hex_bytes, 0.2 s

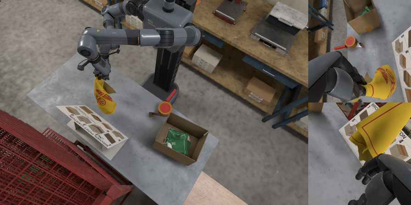R -260 1124 727, 1 100 -1, -14 0 -99, 45, tips 17 16 123, 26 77 125, 6 78 125, -15 78 121. L -245 857 540, -43 90 7, -90 -43 10, 0, tips 17 -40 124, 24 -51 125, 6 -46 124, -13 -48 121. Base. Camera 1299, 6 91 42, 100 -7 0

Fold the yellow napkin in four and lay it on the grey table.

80080080080080080088D800800800800800800800800800800800800800800800800800800FFF800800800800800800800800800800800800800800800
